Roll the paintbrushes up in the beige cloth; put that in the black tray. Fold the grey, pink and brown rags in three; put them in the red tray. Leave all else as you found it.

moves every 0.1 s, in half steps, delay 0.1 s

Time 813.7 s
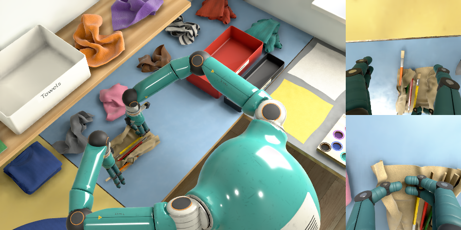C555 R448900517500600500576500435004t500489630i512511631m488510630e514812532 L423888460500600500432500573126t500575645i512426646m488426647e415832386

hold
hold
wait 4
Rm500500499
hold
hold
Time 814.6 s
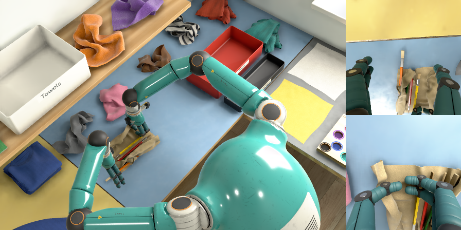C555 R448900517500600500576500435004t500489630i512511631m488510631e514812532 L423888460500600500432500573126t500575645i512426646m488426647e415832386

hold
L503500501t500495500i500505500m500505500
L504500503t500490500i500510500m500510500
L505500504t500488500i500512500m500511499
L506500503t500490500i500512500m500510499
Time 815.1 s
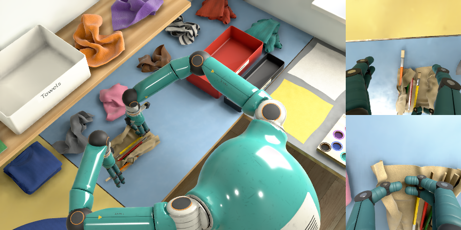C555 R448900517500600500576500435004t500489630i512511631m488510630e514812532 L423888461500600500432500573117t500568646i512434647m488434647e415832387

Rm500500501 L506500503t500492500i500512500m500510500
L505502504t500494500i500512500m500512500
L504506503t500495500i500512500m500512500
L501508502t500494500i500512497m500511500
L500508500t500493500i500512492m500512494
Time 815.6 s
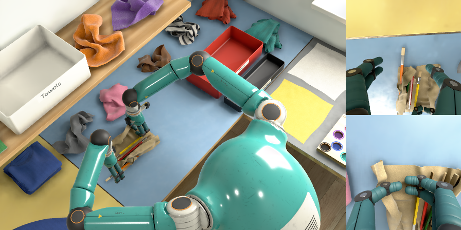C555 R448900517500600500576500435004t500489630i512511631m488510631e514812532 L425889462500600500432500573087t500556646i512452647m488451647e415832388

L500510500t500492500i500513486m500512490
L500510500t500491498i500511487m500513485
L500508500t500491495i500510492m500511489
L500506500t500491491i500510497m500510494
L500506500t500490488i500511499m500509498
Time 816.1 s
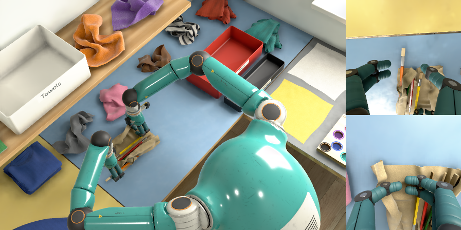C555 R448900517500600500576500435004t500489630i512511631m488510631e514812532 L425891462500600500432500573055t500543643i512471631m488470632e416833388

Rm500500499 Lt500488488i500506499m500506499
Lt500490493i500505500m500505500
Lt500493497i500503500m500505500
Lt500495499i500503500m500505500
Lt500495500
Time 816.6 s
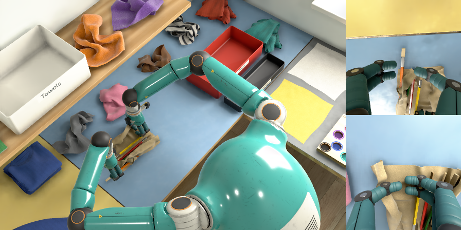C555 R448900517500600500576500435004t500489630i512511631m488510630e514812532 L425892462500600500432500573030t500528630i512481631m488480631e416834388

Lt500493500i500502500m500503500
hold
Lt500495500m500501500
Lt500500499m500501500
Lt500499499i500503499m500502499
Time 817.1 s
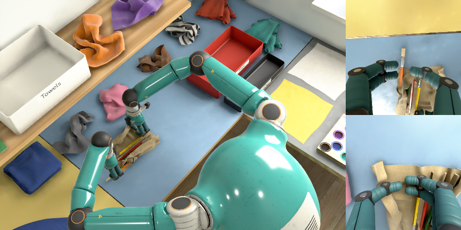C555 R448900517500600500576500435004t500489630i512511631m488510630e514812532 L425892462500600500432500573020t500520629i512483631m488483631e416834388

Li500501500m500501500
Lt500497499i500502499m500501499
Lt500498500i500499500m500499500
Lt500499501
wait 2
L500508500
L500516500
L500524500
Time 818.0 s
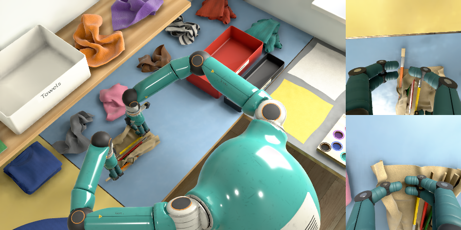C555 R448900517500600500576500435004t500489630i512511631m488510630e514812532 L424893462500600500432500573018t500518630i512484630m488483630e416834388

L499528498
L499526498
L500518500
L501510502
hold
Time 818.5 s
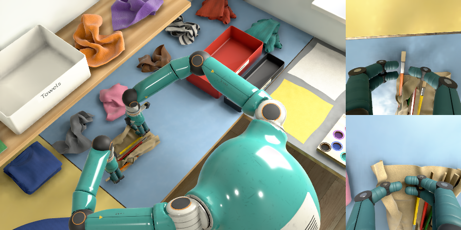C555 R448900517500600500576500435004t500489630i512511631m488510630e514812532 L424899462500600500432500573018t500518630i512484630m488483630e416837388

hold
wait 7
L500504500
L500506500
L500508500
L500508500
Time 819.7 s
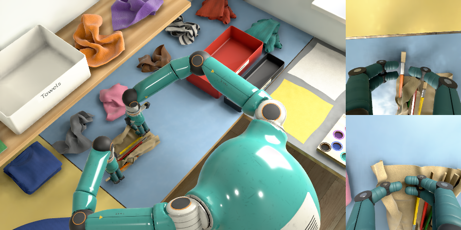C555 R448900517500600500576500435004t500489630i512511631m488510630e514812532 L424900462500600500432500573018t500518630i512484630m488483630e416838388

L500508500
L500506500
L500506500
L500508500
L500508500
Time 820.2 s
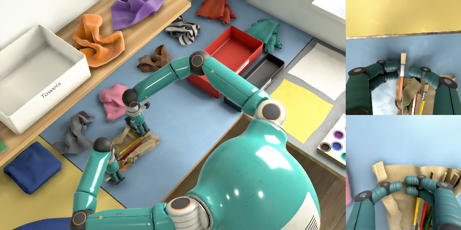C555 R448900517500600500576500435004t500489630i512511631m488510630e514812532 L424902462500600500432500573018t500518630i512484630m488483630e416839388

L500506500
L500500500
Li500499501
hold
Rm500500501
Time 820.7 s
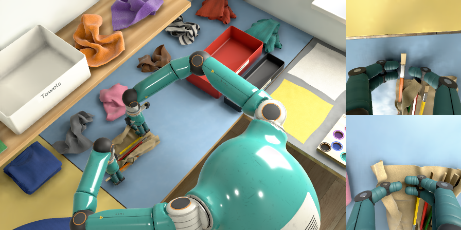C555 R448900517500600500576500435004t500489630i512511631m488510630e514812532 L424902462500600500432500573018t500518629i512483630m488483630e416839388

hold
hold
hold
Lt500495500i500505500m500504500
hold
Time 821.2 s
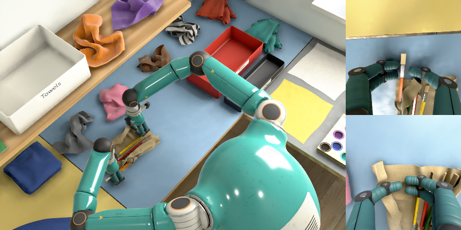C555 R448900517500600500576500435004t500489630i512511631m488510631e514812532 L424902462500600500432500573016t500517629i512484630m488484630e416839388

L500502500t500495500m500504500
Rm500501500 Lt500496500i500505500m500504500
Li500505500m500504500
Lt500502500m500504500
L500504500t500500499i500500499m500500499
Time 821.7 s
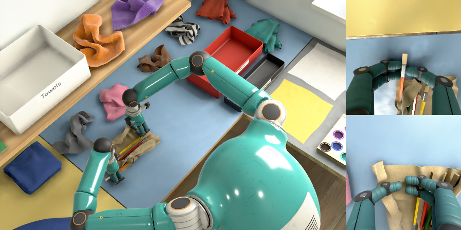C555 R448900517500600500576500435005t500489630i512511631m488510631e514812532 L424902462500600500432500573006t500513630i512490631m488489631e416839388

Lt500498498i500501499m500501499
L500502500i500500499
Lt500497499i500501500
Rm500499500
L500502500
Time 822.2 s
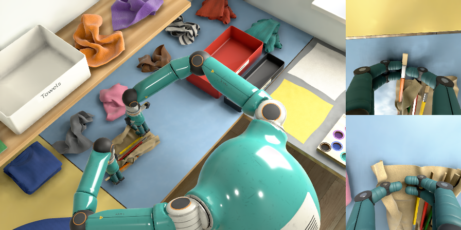C555 R448900517500600500576500435005t500489630i512511631m488510631e514812532 L425902462500600500432500573006t500512629i512490630m488489630e416839388

Li500502500m500502500
hold
hold
hold
Rm500501500
L497502499
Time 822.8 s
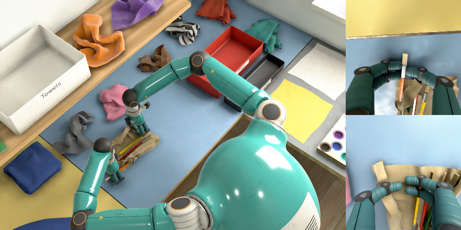C555 R448900517500600500576500435004t500489630i512511631m488510631e514812532 L425902462500600500432500573005t500512629i512490630m488489630e416839388

L496500497
L493498495
L491496491
L490496490
L487498489
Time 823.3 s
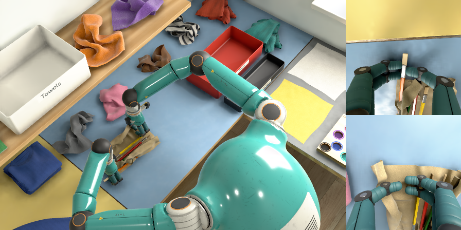C555 R448900517500600500576500435004t500489630i512511631m488510631e514812532 L423902460500600500432500573006t500512629i512490631m488489631e416838386

L486498487
L483498486
L485500485
L485500485
L486500487
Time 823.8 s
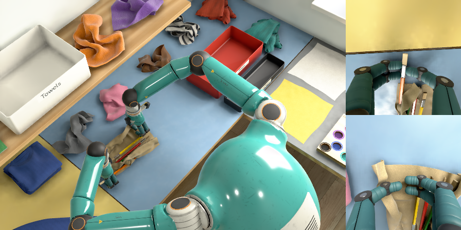C555 R448900517500600500576500435004t500489630i512511631m488510631e514812532 L419901456500600500432500573006t500512629i512490631m488489631e416837382

L488500491
L494500494
hold
L500500500t500497499i500503498m500503498
hold
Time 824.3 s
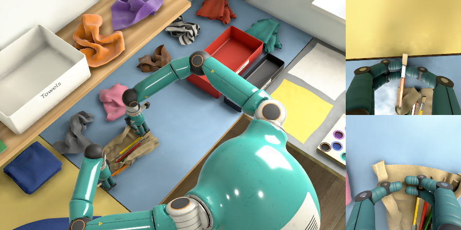C555 R448900517500600500576500435004t500489630i512511631m488510631e514812532 L417901455500600500432500573005t500512629i512490630m488489631e416836381

hold
hold
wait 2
Rm500499500
hold
hold
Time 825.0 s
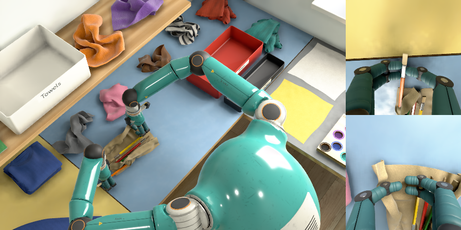C555 R448900517500600500576500435004t500489630i512511631m488510630e514812532 L417901455500600500432500573005t500512629i512490630m488489630e416836381

hold
hold
L495500496
Rm500501501 L491498491
L487498489
L485498485
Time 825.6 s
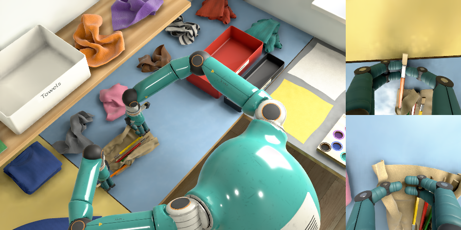C555 R448900517500600500576500435004t500489630i512511631m488510631e514812532 L416901453500600500432500573005t500512629i512490630m488489630e416836379

Rm500501500 L484498484
L484498484
L482498485
L482498485
L482498485
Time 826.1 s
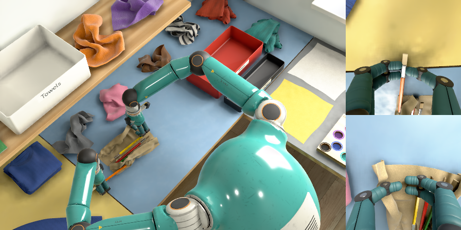C555 R448900517500600500576500435005t500489630i512511631m488510631e514812532 L411901449500600500432500573005t500512629i512490630m488489630e417834375

L482498485
L482496485
L484498484
L486498487
L491500491
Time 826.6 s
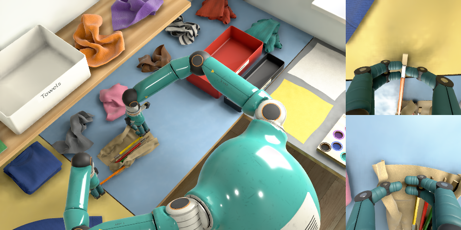C555 R448900517500600500576500435005t500489630i512511631m488510631e514812532 L407900445500600500432500573005t500512629i512490630m488489630e417833372

L495500496
hold
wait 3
Rm500499500
hold
hold
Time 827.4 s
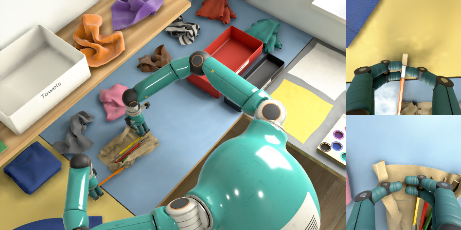C555 R448900517500600500576500435004t500489630i512511631m488510631e514812532 L406900444500600500432500573005t500512629i512490630m488489630e417833371

hold
R500488500 L496490497
R500476500 L493480495
R499466503 L493474499500498500500
R501466506m500501500 L497474511
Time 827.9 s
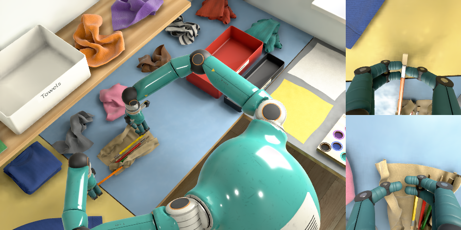C555 R448896517500600500576500435004t500489630i512511631m488510631e515810532 L405897444500600500431500573005t500512629i512490630m488489630e417831371

R500470509 L504478528500498500500
R501476511 L511484542500498500500
R500478513 L517488548500498500500
R503478514 L518488549500496500500
R502478512 L518488549
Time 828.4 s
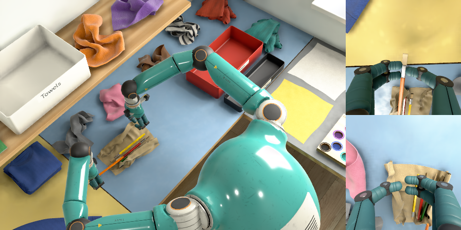C555 R448889520500600500576500435005t500489630i512511631m488511631e517806533 L408892455500600500430500571005t500512629i512490630m488489630e416832380

R500480512 L518488549500498500500
R500482513 L518490549500498500500
R502486512 L521494548500498500500
R501490511 L523498547
R499492510 L524502548
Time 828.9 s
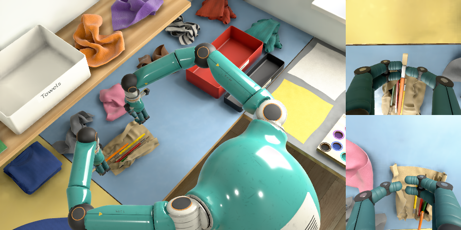C555 R448885523500600500576500435005t500489630i512511631m488511631e519804534 L413890468500600500429500570005t500512629i512490630m488489630e416834393

R499496510 L526504547
R500498509 L528506546
R500498509 L525506546
R499496507 L525506546
R499498507 L522506536
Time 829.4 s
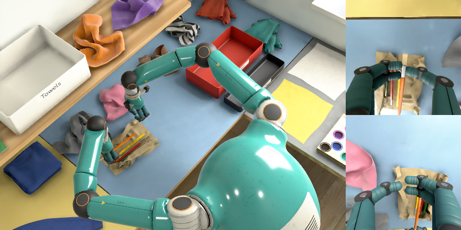C555 R448884525500600500576500435005t500489630i512511631m488511631e519804535 L420891480500600500429500570005t500512629i512490630m488489630e418836406

R498498505 L514504526
L508502514
hold
hold
hold
hold
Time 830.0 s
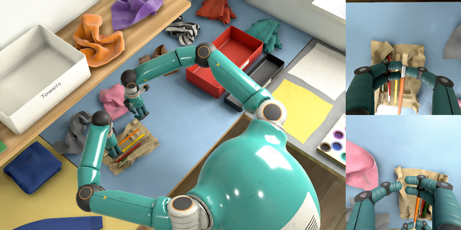C555 R448883526500600500576500435005t500489630i512511631m488511631e519804535 L422892484500600500429500570005t500512629i512490630m488489630e419837410

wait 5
L501504502
L502506504
L505510504
L505510504
L504510503e501498502
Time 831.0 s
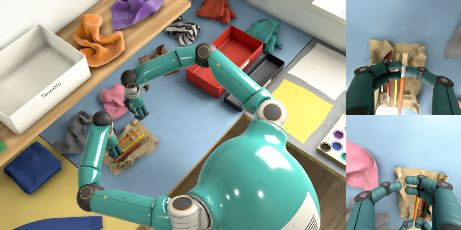C555 R448883526500600500576500435005t500489630i512511631m488511631e519804535 L423894485500600500429500570005t500512629i512490630m488489630e420838411

L504510503t500498500i500502500m500504498
L502510504502498499500
L502512504
L501510502500500500500
L503510501
